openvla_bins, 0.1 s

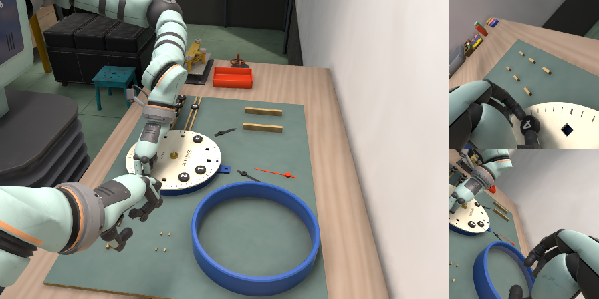R -106 94 448, 16 61 77, 55 -70 44, 17, tips 14 18 90, 14 60 92, 5 37 62. L -160 51 733, -6 77 63, 19 -62 77, 10, tips 15 -23 90, 15 -54 92, 5 -37 53. Base. Camera 520, 3 -80 -60

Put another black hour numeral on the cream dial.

128 128 128 128 128 128 54 128 128 128 128 128 128 128 128 128 128 130 129 128 129 130 0 128 128 128 128 128 128 128 128 128 128 128 128
